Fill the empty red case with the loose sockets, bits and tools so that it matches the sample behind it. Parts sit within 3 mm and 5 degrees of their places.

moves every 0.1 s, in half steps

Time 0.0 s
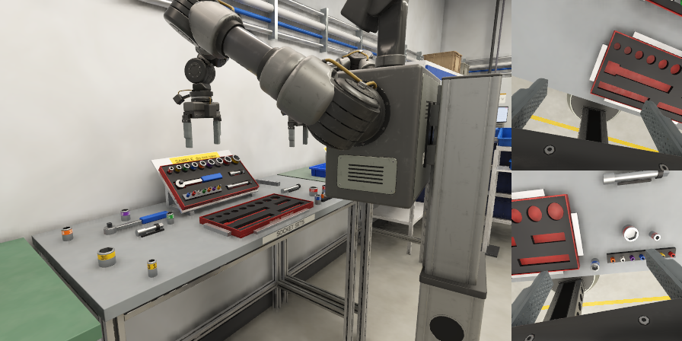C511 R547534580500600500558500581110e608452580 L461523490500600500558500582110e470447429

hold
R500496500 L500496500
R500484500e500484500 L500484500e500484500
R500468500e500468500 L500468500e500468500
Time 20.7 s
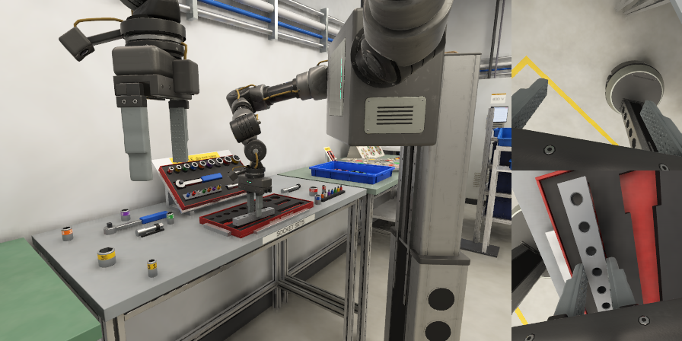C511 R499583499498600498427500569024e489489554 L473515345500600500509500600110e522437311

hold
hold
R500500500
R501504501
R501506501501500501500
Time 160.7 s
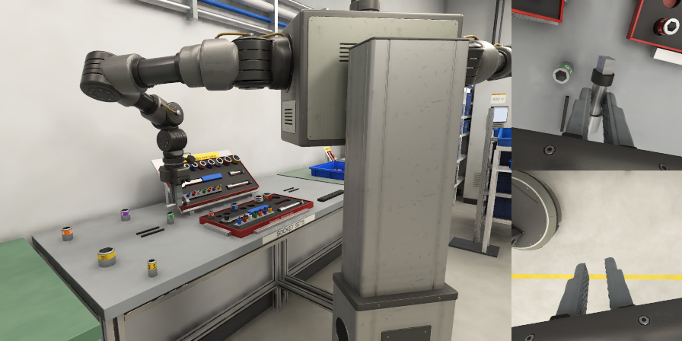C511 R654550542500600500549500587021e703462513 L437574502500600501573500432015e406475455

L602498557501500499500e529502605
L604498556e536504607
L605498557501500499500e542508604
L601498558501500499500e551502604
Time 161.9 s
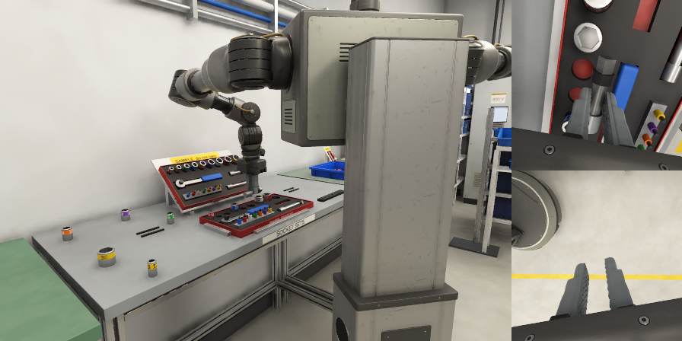C511 R654550542500600500549500587021e703462513 L500574538503600503574500432015e445478514

L601498556501500499500e591508554
L601498556e594506548
L598502555e597506543
L584518547501500499500e587514533
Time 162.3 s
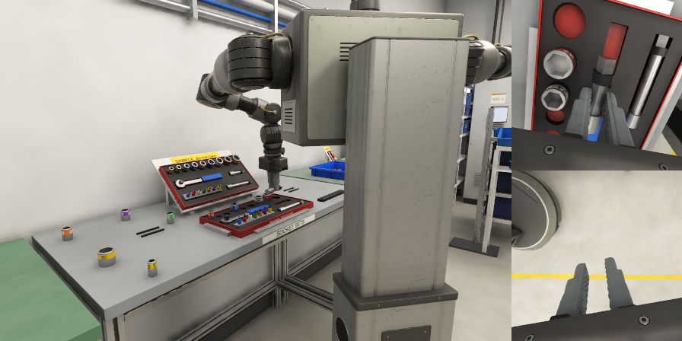C511 R654550542500600500549500587021e703462513 L521575549503600504574500432015e465480524

L562536535
L534544518
L511540506
L497526500
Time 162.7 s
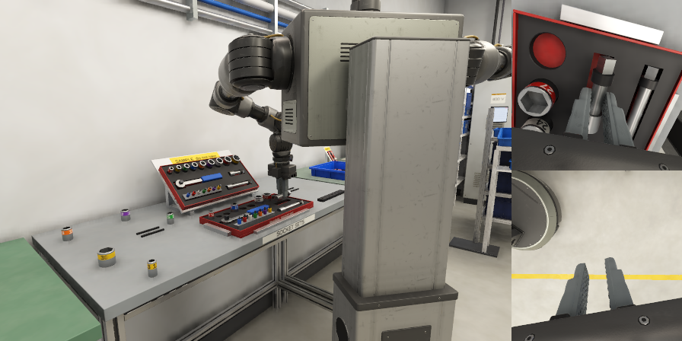C511 R654550542500600500549500587021e703462513 L528583553504600504574500432015e476486527

L496512499501500499500
L497504500
hold
hold
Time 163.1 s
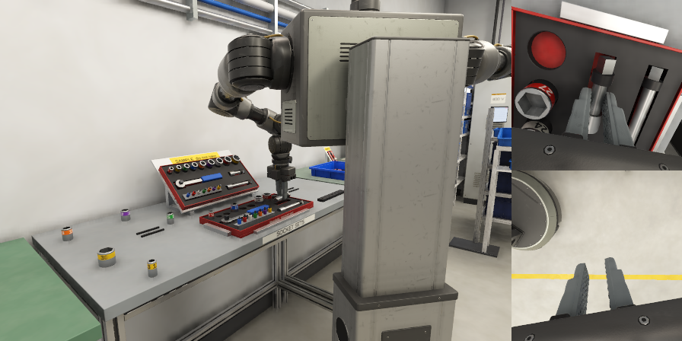C511 R654550542500600500549500587021e703462513 L527584553504600504574500432015e475487526

hold
hold
L499500499
L501502499500502500500
L501504499
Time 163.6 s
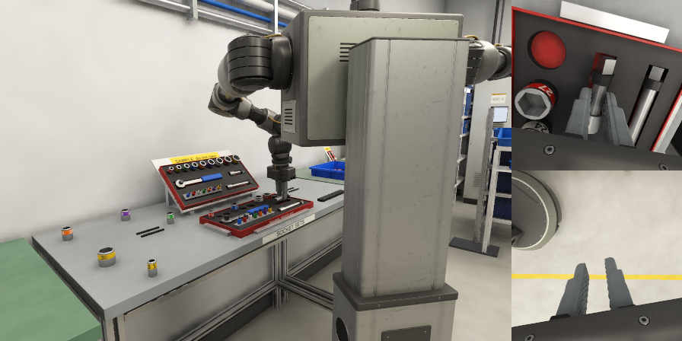C511 R654550542500600500549500587021e703462513 L527585553504600504573500432015e475488526

L500506500
L499508499
L499506499
L497504497
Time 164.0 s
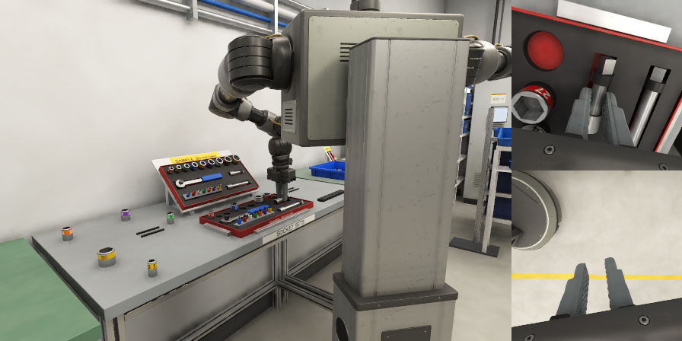C511 R654550542500600500549500587021e703462513 L527586553504600504573500432015e475489526

L499506499497500503500
L499508499493500507500
L501504501493500507500
L503502500
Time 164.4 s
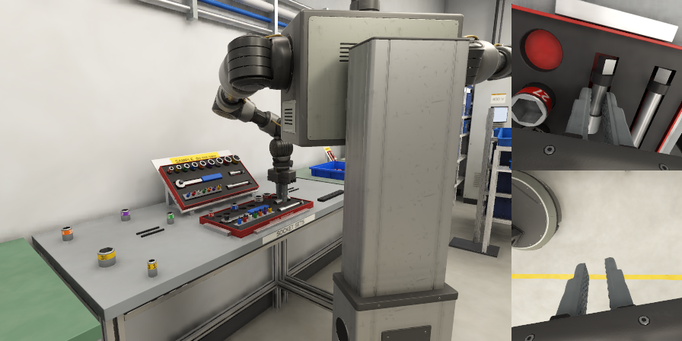C511 R654550542500600500549500587021e703462513 L527588553501600501573500432015e479489527

L500500500500500503500
hold
hold
hold
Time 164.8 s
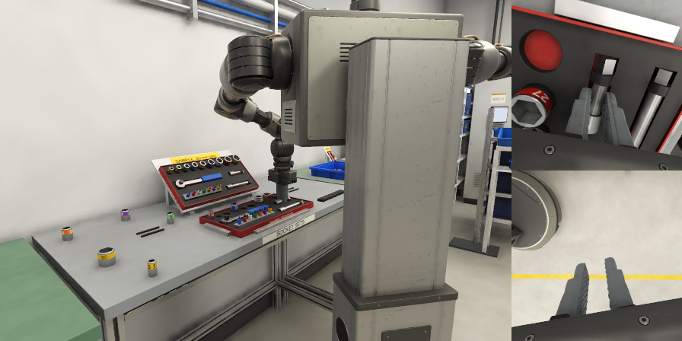C511 R654550542500600500549500587021e703462513 L527588553500600501573500432015e480489527

hold
L500500500500500500510
L500500500500500500509
hold
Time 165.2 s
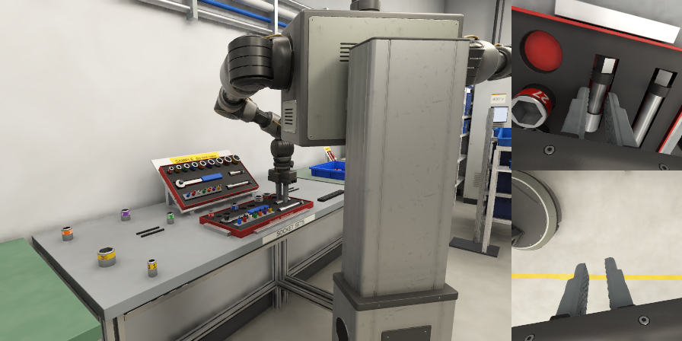C511 R654550542500600500549500587021e703462513 L527588553500600501573500432024e480489527

hold
L499490499
L500476500
L494452494
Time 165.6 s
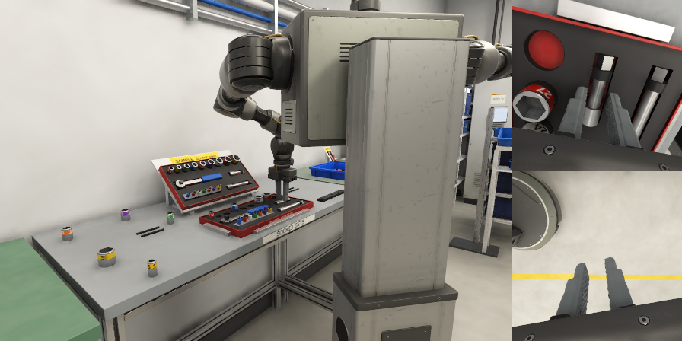C511 R654550542500600500549500587021e703462513 L527585553500600501573501432024e480488527

L485428484e470448501
L464430465500498500535e445446492
L439458442499494501500
L422486425497492500500
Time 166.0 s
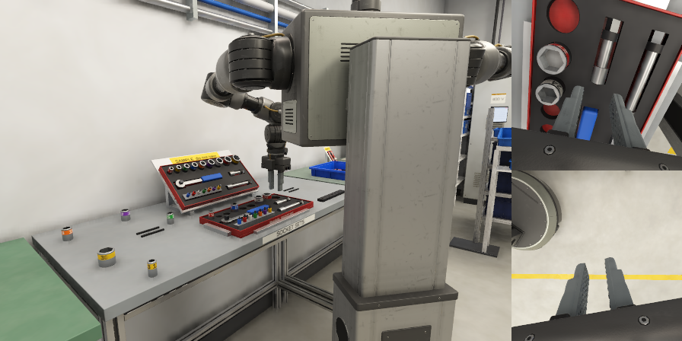C511 R655550542500600500549500587021e703463513 L518573544499600501575501434039e469479526

L415498421499492499500
L414502419499492499500
L417502419499492501500
L418500421499492501500e415496446
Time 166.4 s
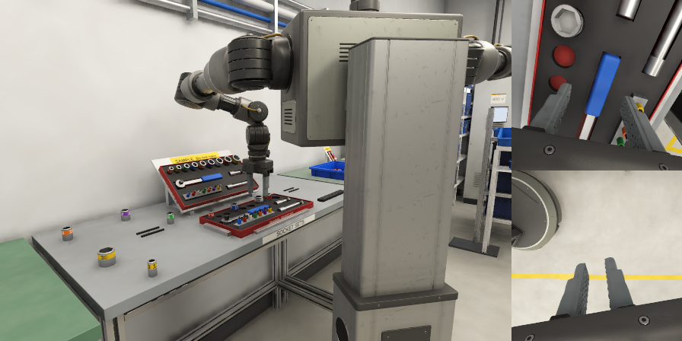C511 R654550542500600500549500587021e703463513 L500573528500600501579501438059e449480516

L418500421500492500500e415496438
L416500422500492500500e416498431
L415500421497492500500e418498424
L415500421497492500500e421500415
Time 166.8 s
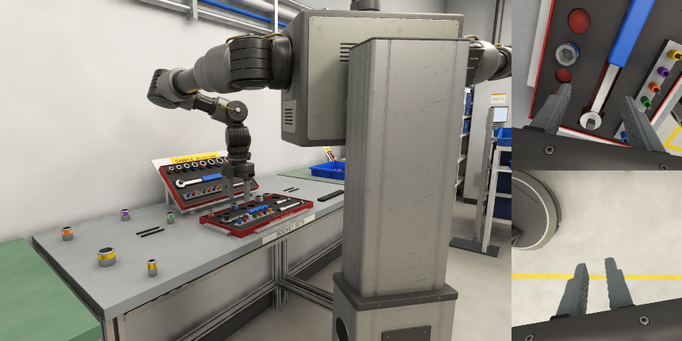C511 R654550542500600500549500587021e703463513 L483573511500600500582500443059e432479502

L418500421500492500500e422500405
L417502419500492500500e425496394
L418500421500492500500
L418498421500492500500
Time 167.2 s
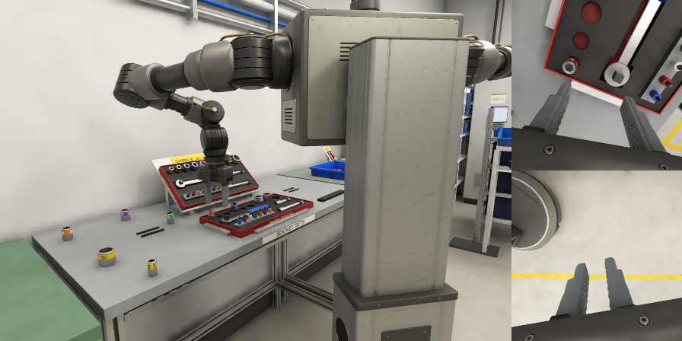C511 R654550542500600500549500587021e703462513 L466573495500600501585500448059e416479480

L417500419499492501500
L415500421499492501500
L418500421500492500500
L418500421500490500500
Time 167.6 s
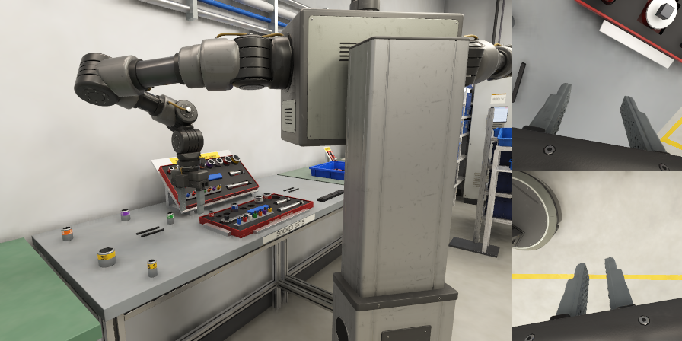C511 R654550542500600500549500587021e703462513 L449573479500600500588500453059e406477450

L418500421500490500500
L416500422499492501500
L416500422499492501500
L419500422500492500500e526490366
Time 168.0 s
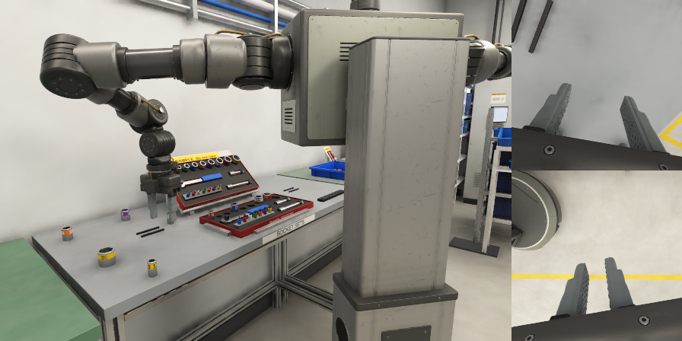C511 R654550542500600500549500587021e703462513 L431573462500600500591500458059e406474420

L418500421500492500500e532492375
L418500421500492500500e537496389
L416500422500492503500
L419506425500492503500
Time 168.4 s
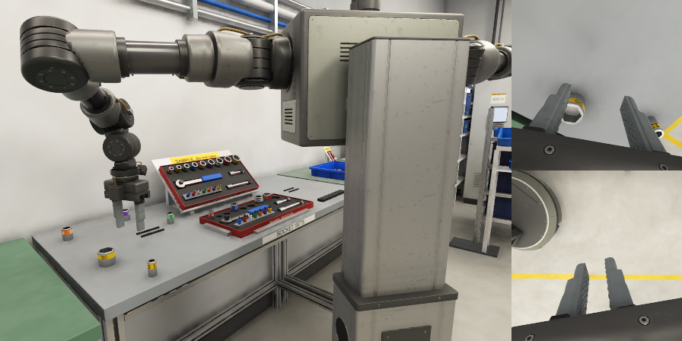C511 R654550542500600500549500587021e703462513 L414573446500600500593500464059e413473396

L425514428500492500500
Re500502500 L442524445500494500500e518502469
L467532468e507510490
L487528490
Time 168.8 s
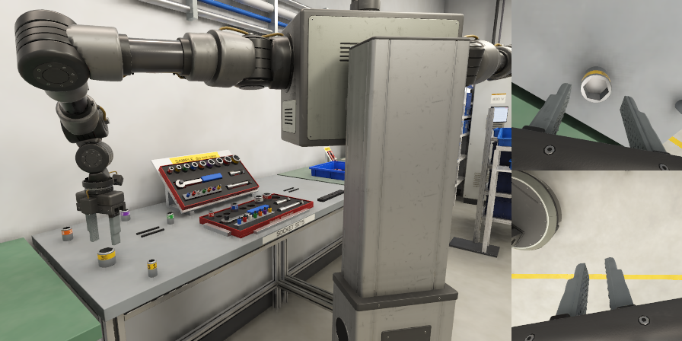C511 R654550542500600500549500587021e703463513 L404579436500600500594500467059e417472389

L496514499
hold
hold
L501500499
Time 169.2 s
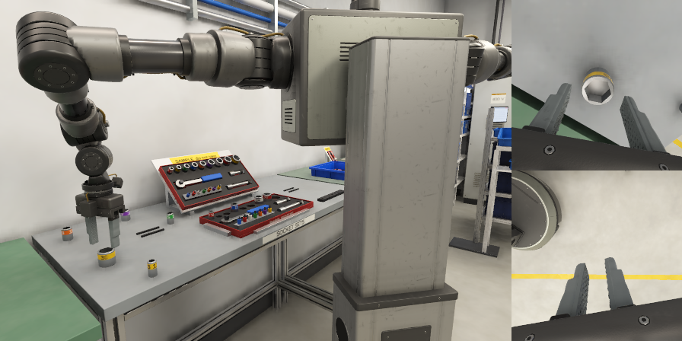C511 R654550542500600500549500587021e703462513 L404580437500600500594500467059e417473389

L501504499
L501518501
L501530501
L501538501
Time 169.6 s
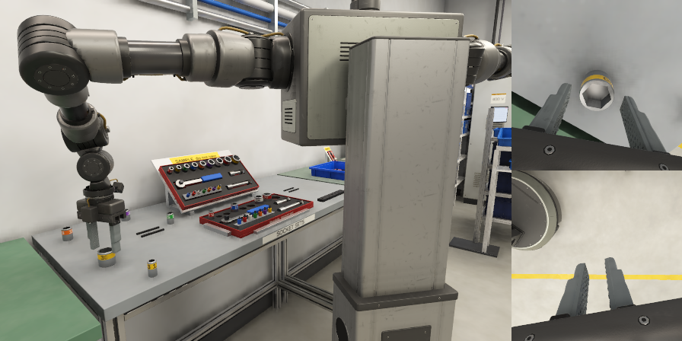C511 R654550542500600500549500587021e703462513 L404584436500600500594500467059e416474391

L500538500
L500524500
hold
hold
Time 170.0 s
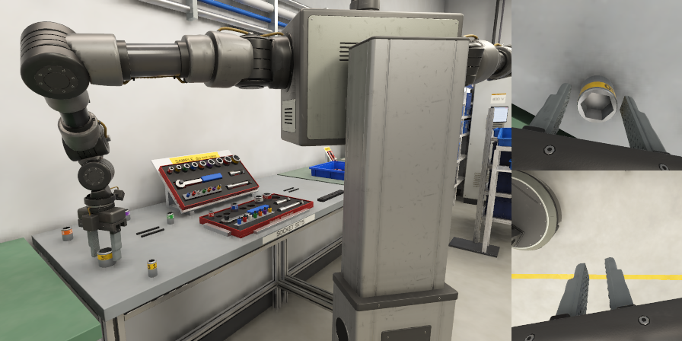C511 R654550542500600500549500587021e703462513 L404588437500600500594500467059e414475394

L503498500500498500470
hold
L500500500
hold
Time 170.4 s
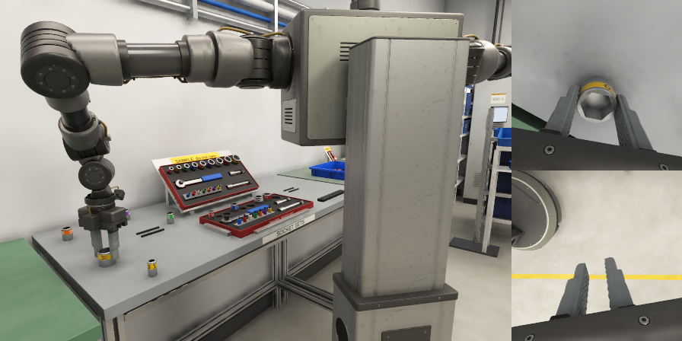C511 R654550542500600500549500587021e703462513 L404588437500600500595500467041e414475394

hold
hold
L500484500
L501462501e510492479
L508432509500502500500e513484473
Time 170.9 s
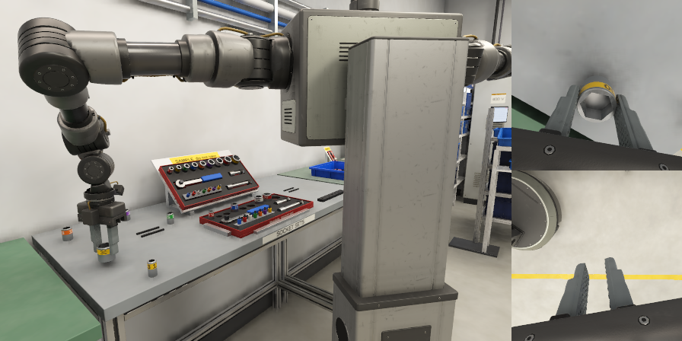C511 R654550542500600500549500587021e703463513 L404583437500600500595500467041e415474392

L519414520e510482479
L542430546500504500500e496488507
L562462570499506499500e477502545
L573486588499508499500
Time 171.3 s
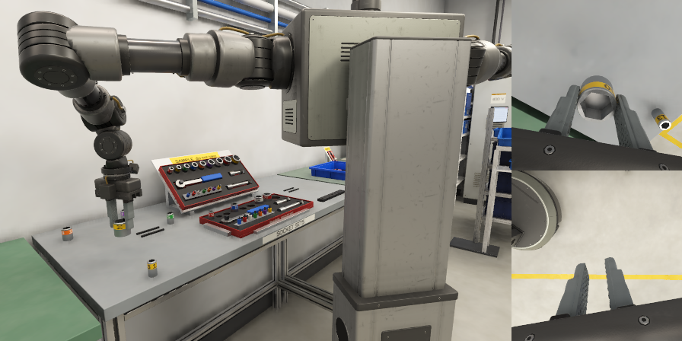C511 R655550541500600500549500587021e703463513 L414571447500600500593500464041e415472393

L575496592500508500500
L576500590500508500500
L579498588501508499500
L581498586501508499500
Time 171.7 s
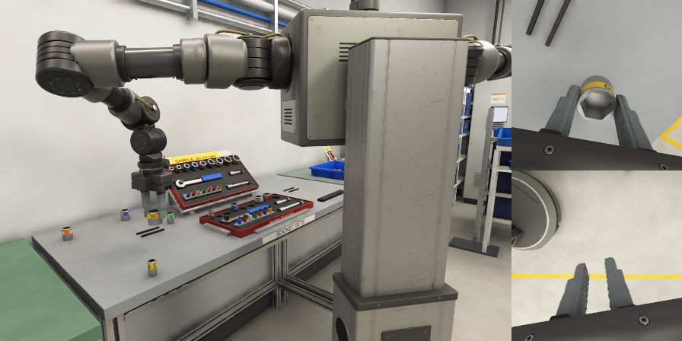C511 R654550542500600500549500587021e703463513 L430571466500600500591500459041e407474415

L578498586500508500500
L578498589499508499500
L576498590499508499500
L576498588500508500500e514506647
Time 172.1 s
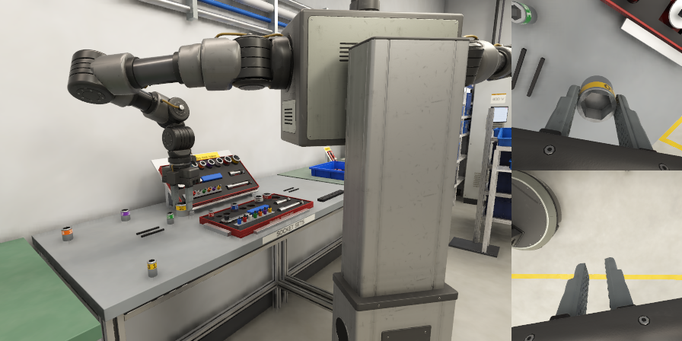C511 R654550542500600500549500587021e703463513 L446571484500600499589500454041e405476444

L576498588501508499500
L576496588501508499500
L578498586500508500500
L578498586500508500500
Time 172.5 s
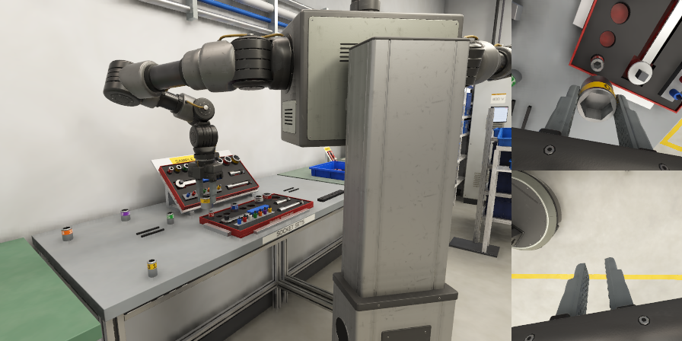C511 R654550542500600500549500587021e703463513 L462571502500600500586500449041e412477473

L576498588500508500500
L576498588500508500500e565496607
L576498588501508499500
L579498588501508499500
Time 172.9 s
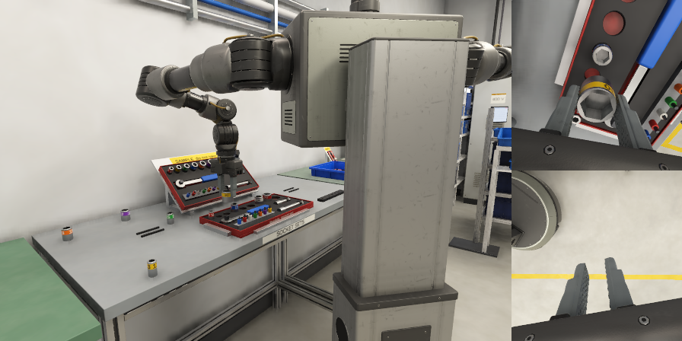C511 R654550542500600500549500587021e703463513 L477571521500600499583499444041e425478495

L579498588503508500500
L576498588501508501500
L575498586500508500500
L576498588500508500500e588496565
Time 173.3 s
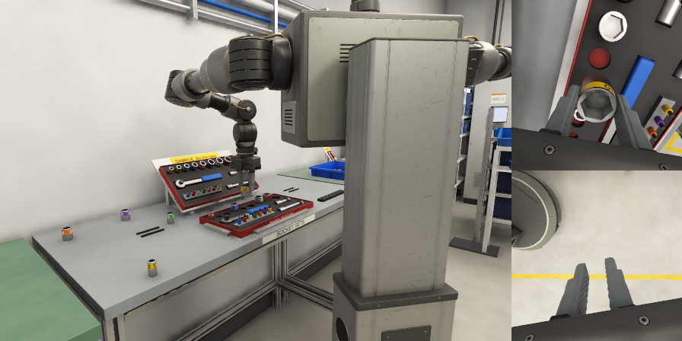C511 R654550542500600500549500587021e703463513 L493572539500600499580500440041e442479511

L576498588501506499500e592494561
L576496588503506500500
L576498588503508500500
L576498588501508501500
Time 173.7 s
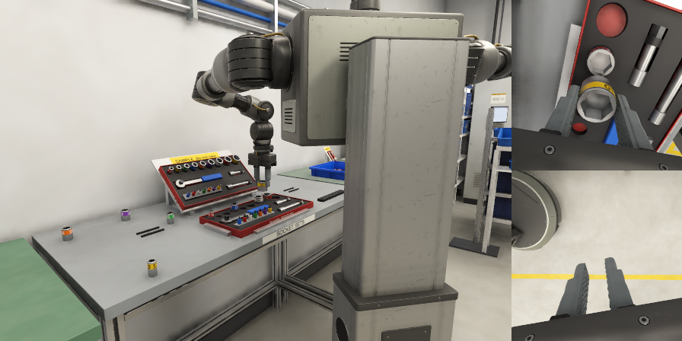C511 R654550542500600500549500587021e703462513 L509571557500600500576500435041e462478523

L573502585500508500500
L561520569501506499500
L543540550503504500500
L519548526
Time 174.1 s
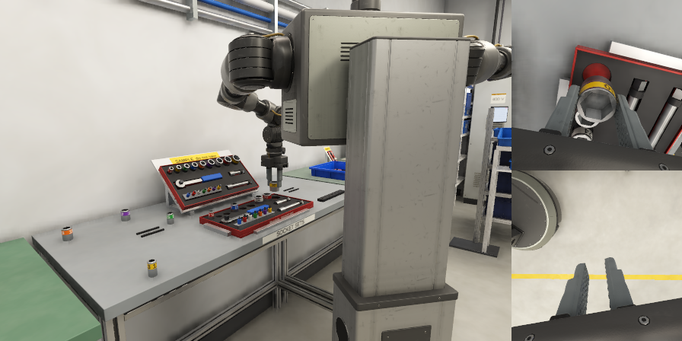C511 R655550542500600500549500587021e703462513 L521577570500600500574500433041e482482529

L506540509
L497526500
L497514500
hold
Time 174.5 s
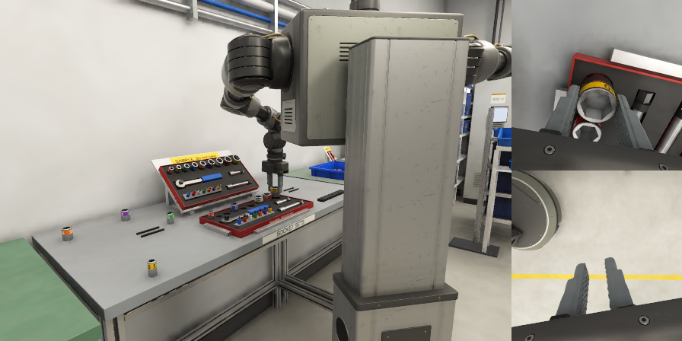C511 R654550542500600500549500587021e703462513 L521582571500600500574500433041e486486529

hold
L500500497
L499500499
hold
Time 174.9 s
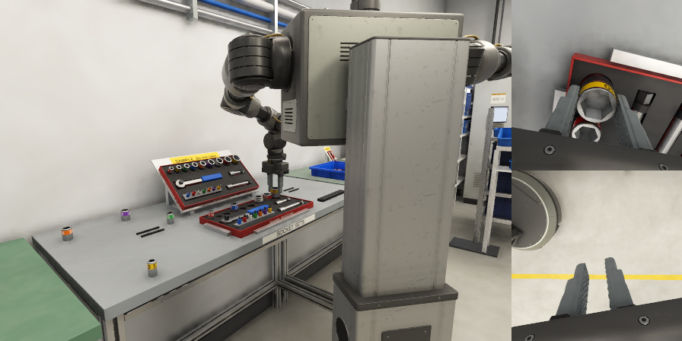C511 R654550542500600500549500587021e703463513 L521582570500600500574500433041e486486529

hold
hold
L500500500
L500502500
L500508497
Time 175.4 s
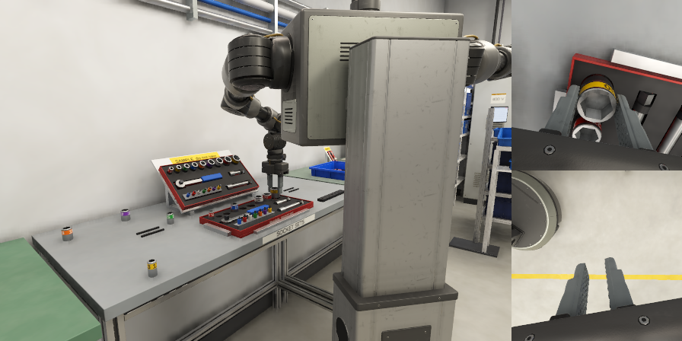C511 R654550542500600500549500587021e703463513 L521583571500600500574500433041e486487529

L500512497
L499516499
L500514500500502500510
L500508500500502500508
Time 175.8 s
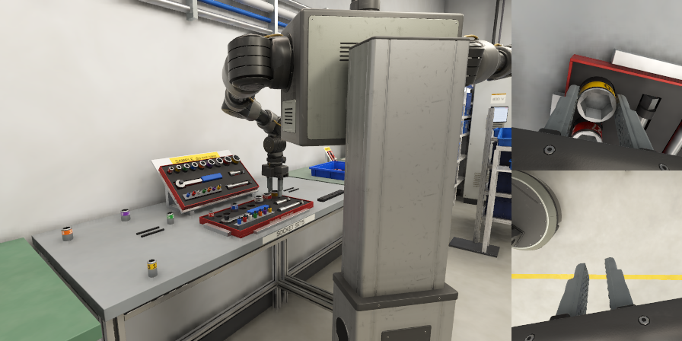C511 R654550542500600500549500587021e703463513 L521586570500600500573500432048e487489528

L500502500500500500500
hold
L500498500
L500484500
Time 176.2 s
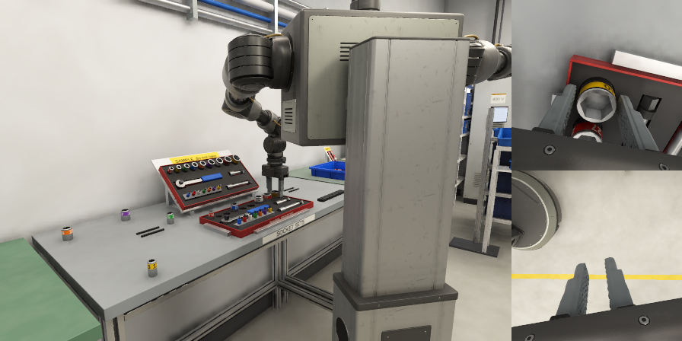C511 R654550542500600500549500587021e703462513 L521586570500600500574500432049e487489528

L499466499
L486444488e466456502
L469432474500502500500
L443450455500504500500
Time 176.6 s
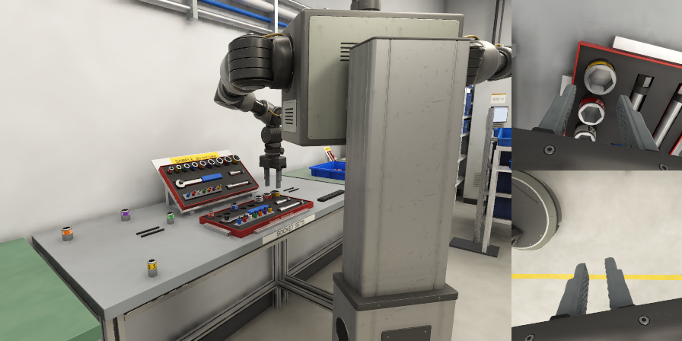C511 R655550542500600500549500587021e703463513 L517575567500600501573501432049e480481528

L420478438
L411496431497504500500
L409500429497506500500e396492456
L411500431499506499500e400490452
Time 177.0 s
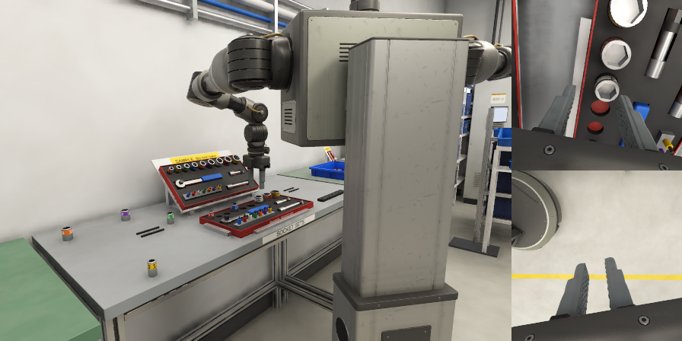C511 R654550542500600500549500587021e703463513 L499573553500600500571500429049e458479521

L414500431500506500500e408492447
L414500431e409492440
L412502429499504501500e416494436
L411500428497504500500e416494431
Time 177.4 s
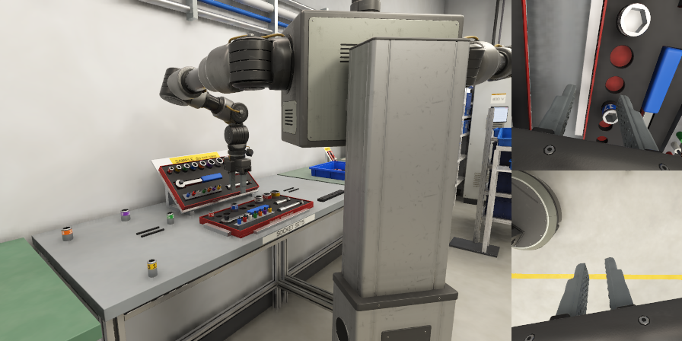C511 R654550542500600500549500587021e703463513 L481573539499600500568501427049e439477509

L412498432499506499500e421494424
L412502429499506499500e425496420
L412498432500506500500
L412502429
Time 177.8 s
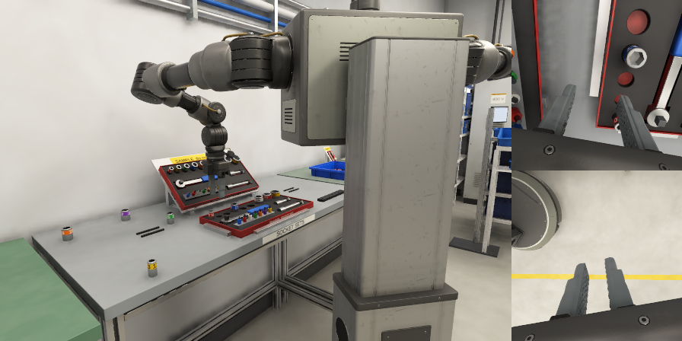C511 R654550542500600500549500587021e703462513 L463573524500600500565500424049e423476492

L414500431499504501500
L414500431500506500500
L412500432500506500500
L408500439500504500500
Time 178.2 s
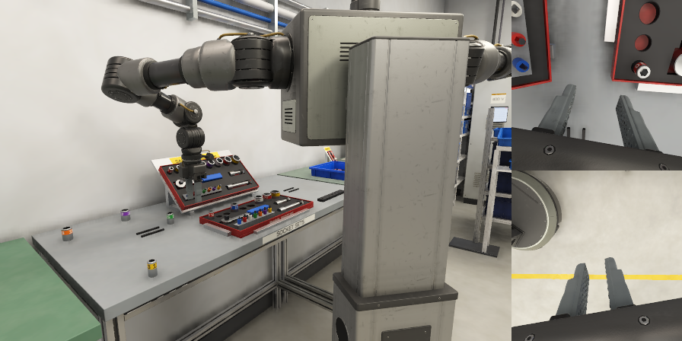C511 R654550542500600500549500587021e703463513 L444573510500600500562500422049e412475472

L405500447500504500500
L399500464499506501500
L393500481499506501500e485488442
L391500502500506500500
